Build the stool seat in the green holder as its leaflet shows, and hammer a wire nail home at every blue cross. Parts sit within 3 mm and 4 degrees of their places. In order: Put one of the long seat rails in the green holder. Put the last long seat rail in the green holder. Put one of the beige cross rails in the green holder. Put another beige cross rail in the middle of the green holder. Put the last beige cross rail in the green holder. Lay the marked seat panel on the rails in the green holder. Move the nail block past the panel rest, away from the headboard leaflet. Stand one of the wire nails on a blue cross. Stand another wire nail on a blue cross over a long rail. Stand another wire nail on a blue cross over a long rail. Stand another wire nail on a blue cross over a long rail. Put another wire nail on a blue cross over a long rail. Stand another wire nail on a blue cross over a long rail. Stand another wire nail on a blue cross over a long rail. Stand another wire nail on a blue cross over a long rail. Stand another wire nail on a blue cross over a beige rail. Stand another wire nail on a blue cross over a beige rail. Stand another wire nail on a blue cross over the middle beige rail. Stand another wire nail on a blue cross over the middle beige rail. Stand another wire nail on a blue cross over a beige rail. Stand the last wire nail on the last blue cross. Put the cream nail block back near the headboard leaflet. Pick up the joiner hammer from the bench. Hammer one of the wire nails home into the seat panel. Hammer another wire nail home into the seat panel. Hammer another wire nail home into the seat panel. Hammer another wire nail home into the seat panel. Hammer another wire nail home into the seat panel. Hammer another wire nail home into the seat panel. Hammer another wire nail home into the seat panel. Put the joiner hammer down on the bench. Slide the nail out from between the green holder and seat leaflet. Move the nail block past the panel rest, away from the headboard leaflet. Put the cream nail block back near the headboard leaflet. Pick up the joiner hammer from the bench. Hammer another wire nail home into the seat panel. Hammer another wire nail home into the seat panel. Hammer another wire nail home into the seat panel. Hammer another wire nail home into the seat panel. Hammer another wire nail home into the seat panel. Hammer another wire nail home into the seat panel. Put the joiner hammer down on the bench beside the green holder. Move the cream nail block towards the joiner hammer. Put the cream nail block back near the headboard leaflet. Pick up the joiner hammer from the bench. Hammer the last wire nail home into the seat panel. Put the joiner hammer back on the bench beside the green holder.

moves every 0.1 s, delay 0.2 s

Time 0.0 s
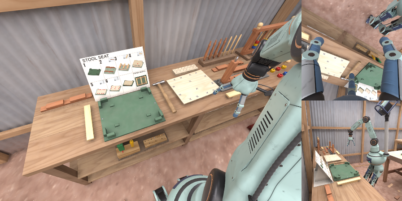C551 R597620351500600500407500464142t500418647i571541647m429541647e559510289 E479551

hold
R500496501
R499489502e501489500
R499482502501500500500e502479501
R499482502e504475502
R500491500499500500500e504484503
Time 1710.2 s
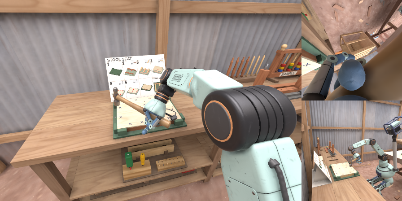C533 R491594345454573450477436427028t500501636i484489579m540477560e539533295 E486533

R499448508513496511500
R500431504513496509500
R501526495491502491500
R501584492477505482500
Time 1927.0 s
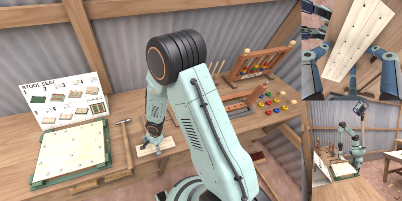C551 R505687324500600500471500596092t500436646i540528646m459528646e513538315 E484551

R500499500t500506500
R500491500m500499500
R500480500
R500470500
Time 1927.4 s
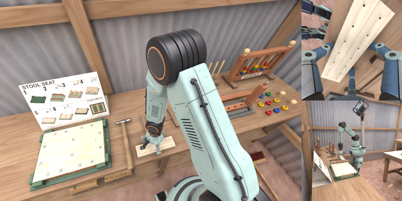C551 R505686324500600500471500596096t500443646i548528647m452528647e513537315 E484551

R500464499
R500469499
R500477500
R500488500
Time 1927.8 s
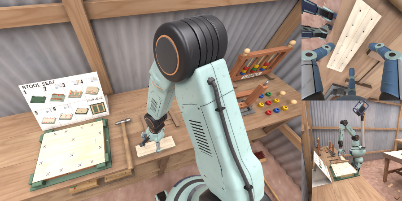C551 R505676324500600500471500596095t500444646i548528647m452528647e518527307 E484551

R500496500
hold
hold
Rt500499500i501501500m499501500
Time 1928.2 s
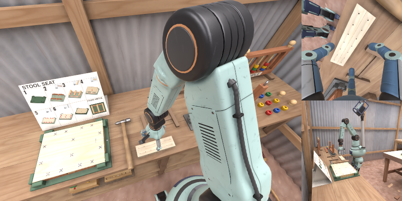C550 R505668324500600500471500596095t500444646i548528647m452528647e521522302 E484551

Rt500493502i507503501m494504501
Rt500484502i515508502m486508502
Rt500479500i520511500m480511500
Rt500480499i517510499m483510499
Rt500489498
Rt500495499
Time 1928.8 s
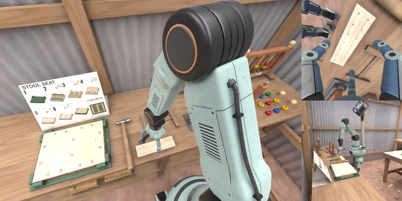C551 R505668324500600500471500596125t500429648i561535648m439535648e521522302 E484551

hold
hold
R499490501500501500500t500512500i490495500m509494500
R498480503500503500500t500513500i489494500m510494500
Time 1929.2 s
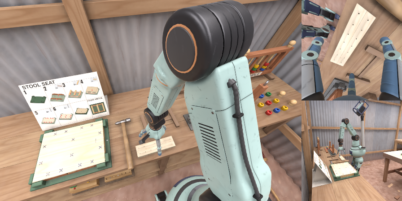C551 R505668324500600500471500596142t500418647i571541647m429541647e521523302 E484551

R493479508500511500500t500511499m509494499
R488484514500519500500t500507499i492495499m509495499
R484491520500526500500t500506500i491495499m510494500
R482497523500530500500t500506500i491495499m511494500
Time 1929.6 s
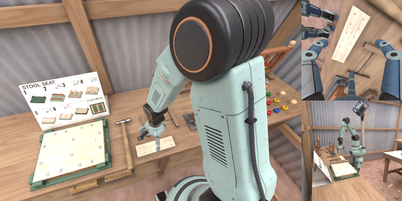C550 R503661326500600500479500598125t500430647i561535647m439535647e523519298 E484551

R481500524500530500500t500506500i490494500m511494500
R481500524501531500500t500507500i489493500m510494500
R481500523501531500500t500507500i489493500m510494500
R482502522501530501500t500508500i489494498m511494497
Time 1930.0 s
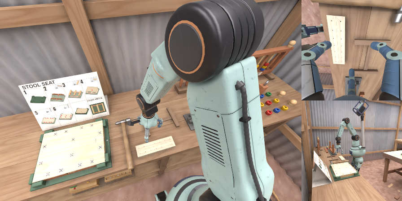C551 R496659335500600499521500598103t500437646i551530646m451528647e521521300 E484551

R485509520500526501500t500508500i489494493m510494493
R488516516500520500500t500509500i490494490m510494489
R493519509501512500500t500509500i489494488m511494489
R497518503t500512494i490494492m510494492
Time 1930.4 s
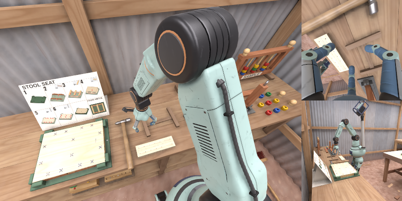C550 R488661345500600500561500579076t500447646i537521644m464521644e517526305 E484551

R500511500t500512491i490494496m510495496
R500503500500500500500t500512488i491495499m508495499
R500500500t500512491i489494500m511494500
Rt500509495i495497500m506496500
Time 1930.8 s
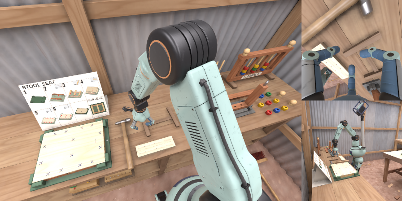C551 R486668347500600500569500572047t500461642i524514633m476514633e514531309 E484551

Rt500507498i495497500m505497500
Rt500505500i497498500m503498500
Rt500505500
Rt500507500
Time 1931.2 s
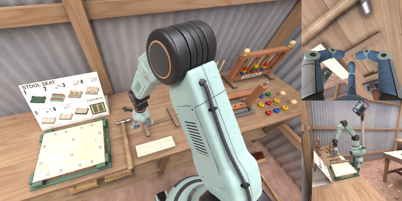C551 R486668347500600500569500572026t500473633i516509633m485509633e514531310 E484551

Rt500506500 B500503500
Rt500506500 B500507500
Rt500501499i499499499m501500499 B500512500
Rt500502498i495497497m504498497 B500516500
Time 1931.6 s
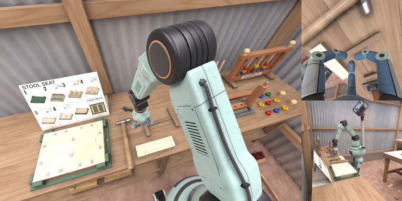C551 R486668347500600500569500572017t500480633i513508633m487507633e513531309 E484551

Rt500502500i500500499m500500499 B501520499
Rm499500501 B501524499
Ri502502501 B501527500
Ri501501501 B500530500
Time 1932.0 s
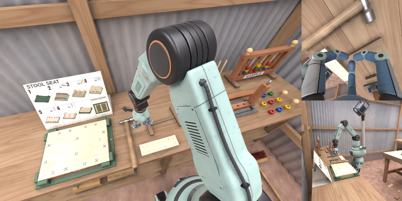C550 R486668347500600500569500572012t500484632i511506631m489507631e513531310 E484551

B500532499
B501534499
B501536499
B501537500
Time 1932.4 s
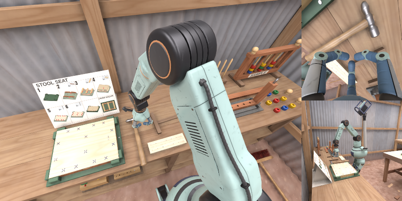C551 R486668347500600500569500572014t500485633i513508632m487507633e514531310 E484551

B501538500
B501537499
B501536499
B501535499
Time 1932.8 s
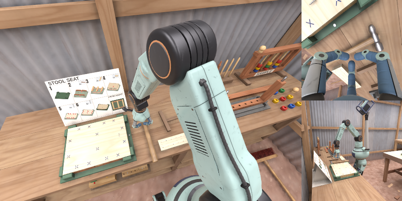C551 R486668347500600500569500572014t500485633i513508633m487507633e514531310 E484551

B500535500
B500533500
B501530499
B501526499
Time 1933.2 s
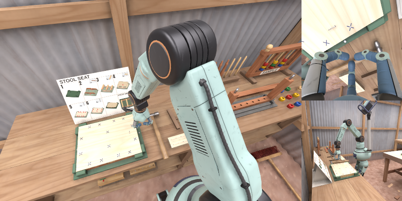C551 R486668347500600500569500572014t500485633i513508633m487507633e514531309 E484551

B501523500
R501500500 B500519500
B500516500
B500511500
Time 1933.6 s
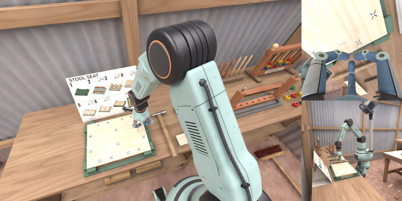C551 R486668347500600500569500572014t500485633i513508633m487507633e514531309 E484551

B500507500
hold
hold
hold
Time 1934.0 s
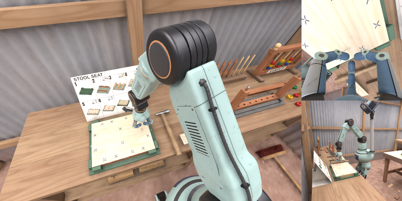C550 R486668347500600500569500572014t500485633i513508633m487507633e514531310 E484551

R498506498
R497511497
R497514498
R499514499
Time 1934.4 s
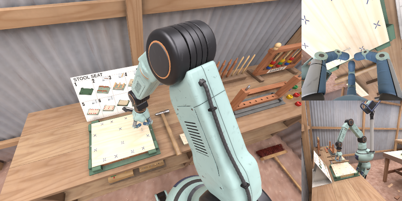C551 R486669347500600500569500572014t500485633i513508633m487507633e513532310 E484551

R500510500
hold
hold
hold
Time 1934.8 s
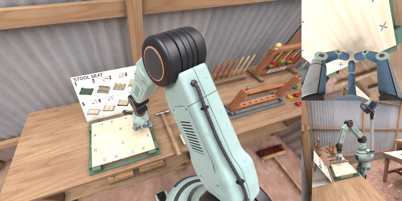C551 R485674346500600500569500572014t500485633i513508633m487507633e511535312 E484551

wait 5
R499501500
R499503499
R500505499
R500506499
R500506499
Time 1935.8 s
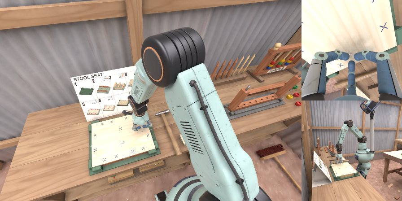C551 R485675346500600500569500572014t500485633i513508633m487507633e511536312 E484551

R500505500
R500505499
R500505499
R500505500
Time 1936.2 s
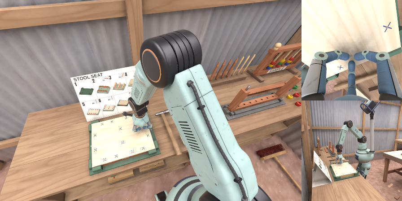C551 R485677346500600500569500572014t500485633i513508633m487507633e510538313 E484551

R500504500
R500504500
R500504500
R499504500
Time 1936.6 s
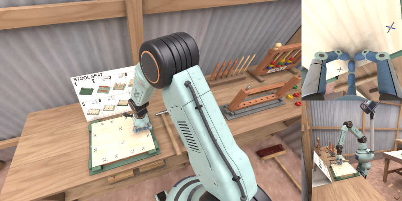C551 R485679345500600500569500572014t500485633i513508633m487507633e509539314 E484551

R500500500
hold
hold
hold
hold
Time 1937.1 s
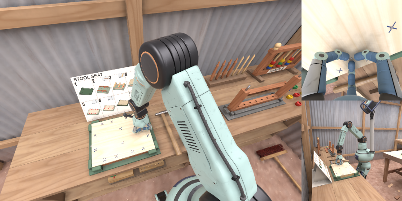C551 R485680345500600500569500572014t500485633i513508632m487507633e509539315 E484551

Rm500501500
hold
R499500500t500504500i497498500m503499500
Rt500505500i496497500m504497500
R500501500t500505500i496497500m504497500
Rt500505500i496497500m504497500
R500501500t500505500i496498500m504498500
Rt500505500i496498500m504498500
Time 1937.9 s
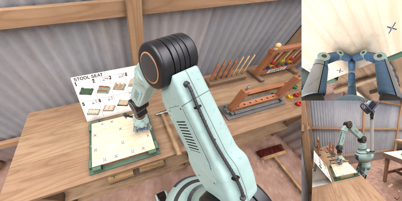C551 R485680345500600500569500572005t500490632i509505632m491505633e509540315 E484551

Rt500500499i499500500m501500500
Rt500502498i497498497m503498497
Rt500503497i495497496m505497496
hold
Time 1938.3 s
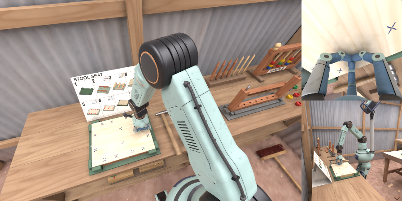C550 R485680345500600500569500572000t500493633i507504633m493504633e509539315 E484551

hold
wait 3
R500496500
R500493500
R500490500
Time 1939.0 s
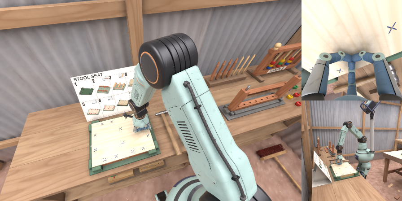C551 R485680345500600500569500572000t500493632i507504633m493504633e509540315 E484551

R500488500
R500485500
R500484500
R500489500
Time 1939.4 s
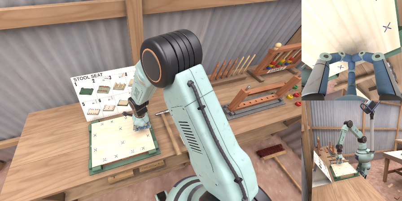C551 R485676345500600500569500572000t500493632i507504632m493503632e510537313 E484551

hold
hold
hold
hold
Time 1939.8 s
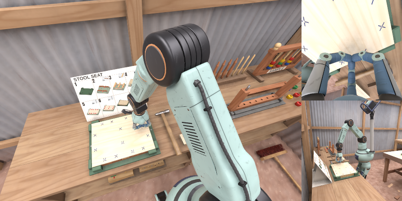C551 R485671346500600500569500572000t500493632i507504632m493503632e512533311 E484551

R500489499
R500476500
R500462500
R504455500500499500500
R522463498499495500500
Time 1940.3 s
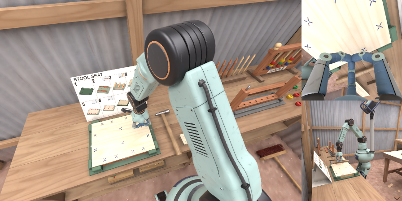C551 R485666345500600500569500572000t500493632i507504632m493503632e513530308 E484551

R542477498499491500500
R554489498499489500500
R558497497500488500500
R560500497500487499500
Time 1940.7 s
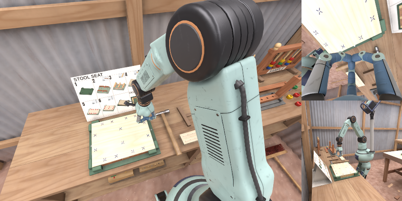C550 R494651345500600500564500577000t500493632i507504632m493503632e524520300 E484551

R560500497500487499500
R561500497500487499500
R561501497500487499500
R560501497500487499500
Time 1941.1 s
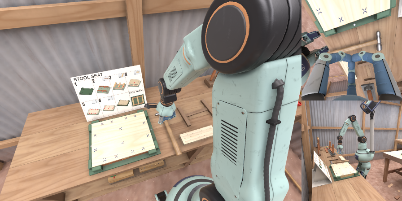C551 R520650344499600500548500588000t500493632i507504632m493503632e536515297 E484551

R561500497500487499500
R561500498500487499500
R561501498500487499500
R561501498499487499500
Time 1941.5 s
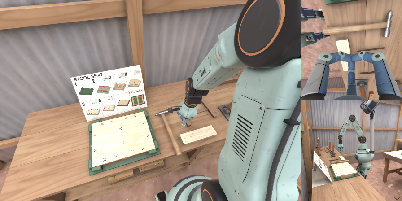C551 R547650343499600500530500595000t500493632i507504632m493503632e547514296 E484551

R561500497499487499500
R561501497500487499500
R559505497500488498500
R549516498500490498500
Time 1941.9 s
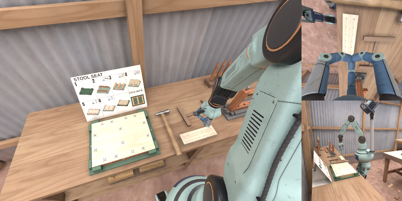C551 R573650342498600499510501599000t500493632i507504632m493503632e558514297 E484551

R536527499500492499500
R520528500500495499500
R508523500
R502513500
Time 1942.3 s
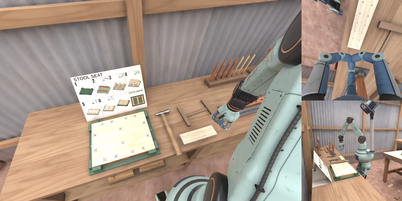C550 R594656341499600500495500600000t500493632i507504632m493503632e570520302 E484551

R500505500
hold
hold
hold
